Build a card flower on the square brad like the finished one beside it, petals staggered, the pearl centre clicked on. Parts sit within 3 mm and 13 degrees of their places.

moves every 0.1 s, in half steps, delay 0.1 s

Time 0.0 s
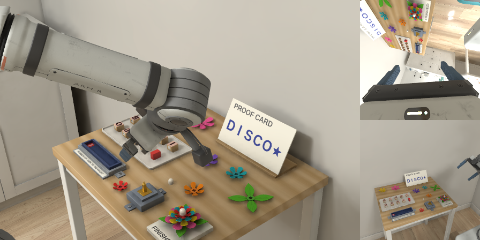C530 R480623448469567567430532436110e411552395

hold
B504500502
B514500506
B527500513
B536501521
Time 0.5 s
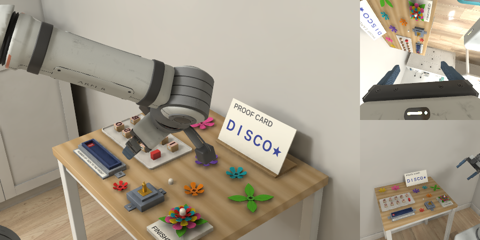C530 R483623450469567567430533436110e413552397

B540501526
B538501526
B531501523
B518501516
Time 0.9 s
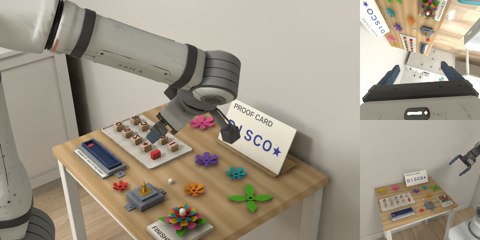C530 R492623465466567566433532433110e424552407

hold
hold
hold
hold
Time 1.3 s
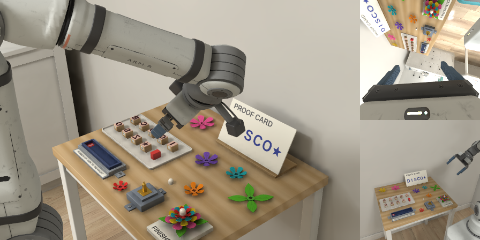C530 R493623467465567565435532432110e428552410

B500500500
R503504501499498498500
R514518503496494493500
R527538504490486488500
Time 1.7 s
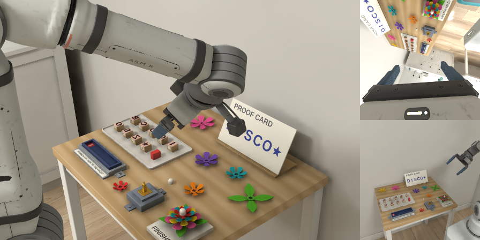C530 R494624468465568564435532431110e428552410

R538556507485478481500
R549574509482470476500
R559588514480462470500
R569602518477454465500
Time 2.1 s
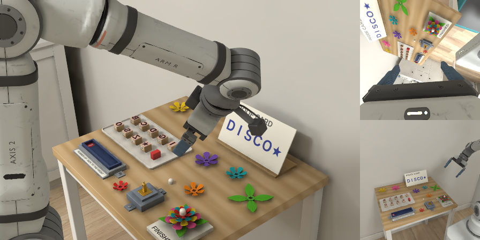C530 R502637469466579550454532417110e438553413

R573610524478446462500
R574612530479440461500
R576612537479436461500
R573610543482432461500
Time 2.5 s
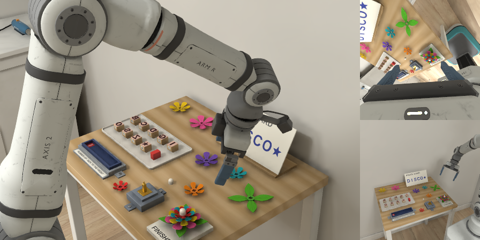C530 R517660475474593525498525403110e457557423

R566604550484432465500
R555594552487436468500
R545580552489442472500
R535566547493450478500
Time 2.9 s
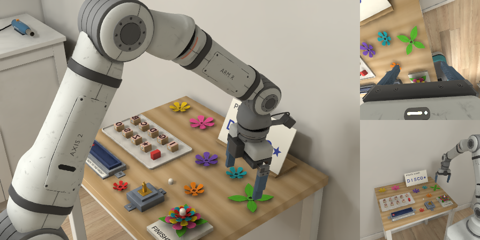C530 R530681485490599505547509412110e472567438

R525550539495460484500
R515534526498474489500
R507516515498488494500
hold
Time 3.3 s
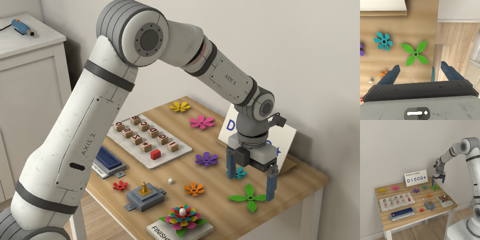C530 R535691492499600500568501427110e477573447

hold
hold
hold
R500510507500500500460
R503522515502500499460
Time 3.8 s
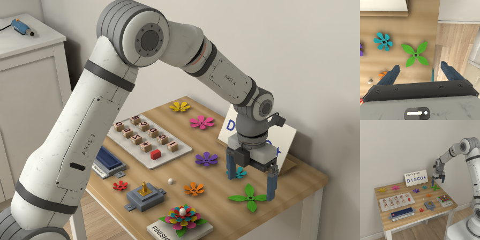C530 R535691492500600500568500427110e477573448

R505528518500498500460
R505528518
R504528517500500500462
R503528512502500499500
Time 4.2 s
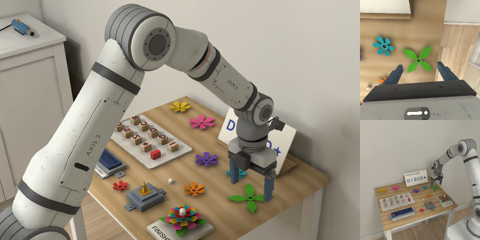C530 R536697496500600500569500428088e480577451

R502526506
R499526503500500500478
R500520500
R500512500
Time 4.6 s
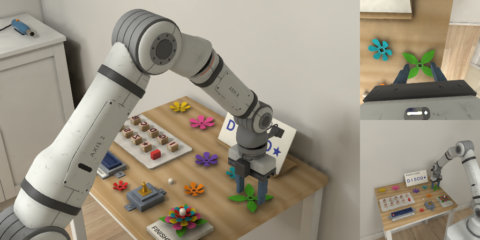C530 R536703497500600500569500428052e482580454

hold
hold
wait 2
R500500500500500500497
hold
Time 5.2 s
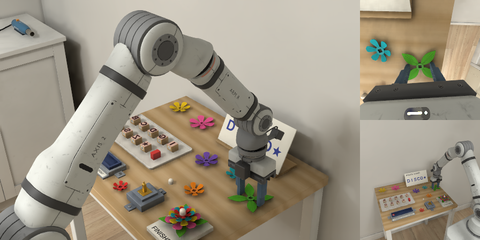C530 R536703497500600500569500428052e483581454

hold
hold
hold
R500492500
R496482500
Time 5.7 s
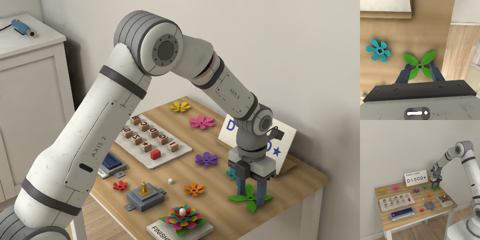C530 R536704497500600500569500428050e483581454

R474466500
R446456501500502500500
R418454503502506499500
R401458505500506500500
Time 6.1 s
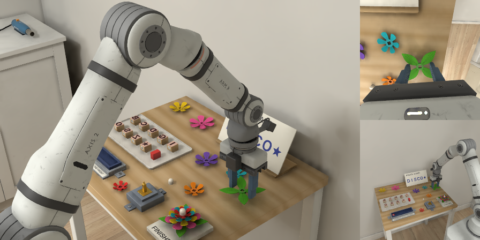C530 R529696498500600500568500427050e478576453

R389462505500506500500
R385466506500506500500
R385472506501506502500
R385474506501506502500
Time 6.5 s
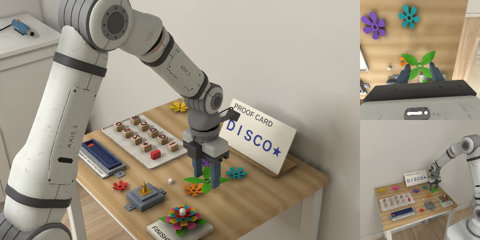C530 R506689499501600500565500424050e462566448

R385478506501506502500
R385482506501506502500
R396488505499506503500
R411494505498506501500
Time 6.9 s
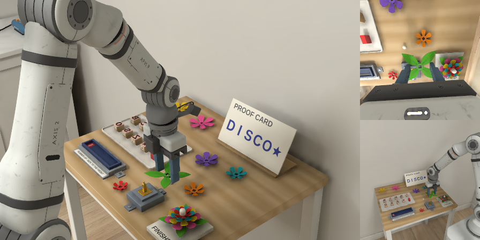C530 R482685500501600501561500421050e449560443

R436498504
R459502503
R482502502501500502500
R494500502
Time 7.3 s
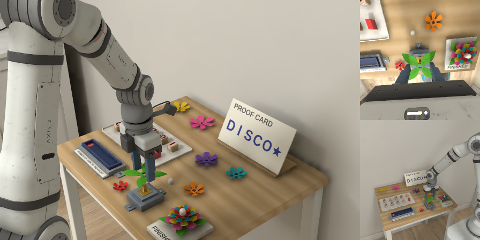C530 R470684501501600500560500420050e443558441

hold
hold
R501516497
R501530494500498500500
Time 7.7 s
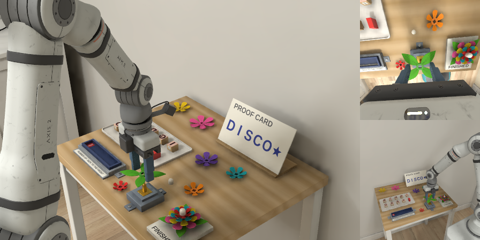C530 R470684501501600501560500420050e442558441

R502534496
R501528497
R500524500
R500522500
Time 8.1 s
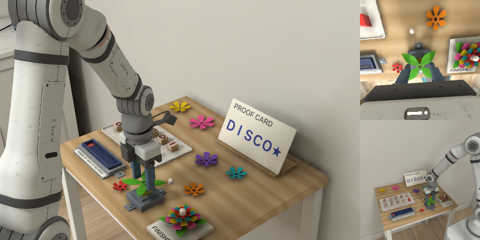C530 R470691500500600501560500420050e444560445

R500522500
R500522500
R500516500
R500510500
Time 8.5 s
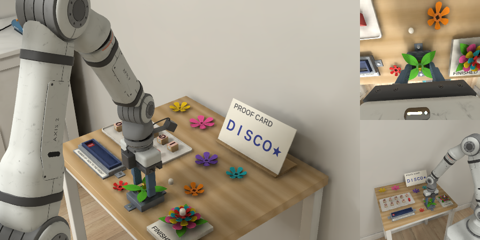C530 R470696500500600501560500420050e446562449

hold
hold
hold
R500500500500500500510
hold
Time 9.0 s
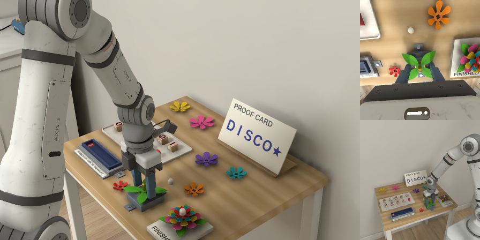C530 R470696500500600501560500420050e446562450

hold
hold
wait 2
R500488500
R502478506500502500531
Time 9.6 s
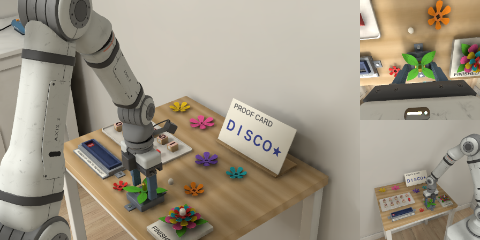C530 R470696500500600501560500420061e446562450

R517472537502508496500
R532472572506514494500
R544480598505518492500
R548488607505520492500
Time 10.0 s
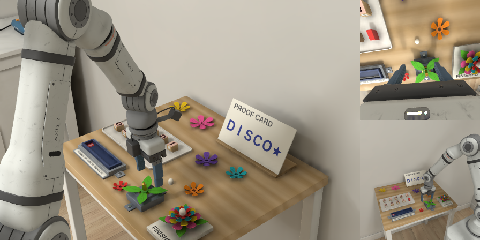C530 R474691510503600503555501416081e446562450

R548496612505520490500
R548498612505520490500
R549500609505520490500
R550502611506520491500
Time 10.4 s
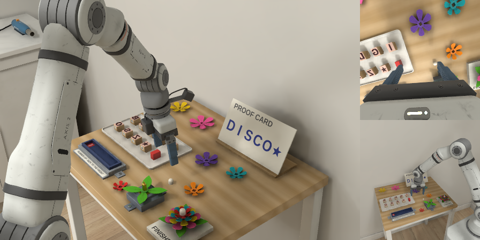C530 R484690533511599504542499409092e450570463

R550502611505520490500
R549502609505520490500
R549504609505520490500
R549506609505520490500
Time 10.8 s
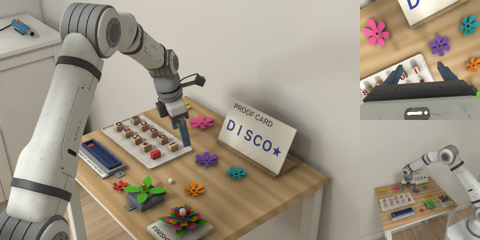C530 R495690556518598505528500404092e454582477

R549508609502520489500
R548508607502520489500
R544508598502518489500
R539506587503514491500
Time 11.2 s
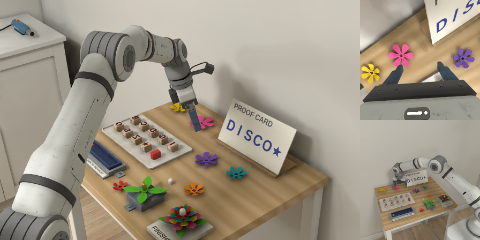C530 R505692578526597503514500401092e458601491

R530506569503512493500
R523506554501510494500
R515502533
R508500519502502496500
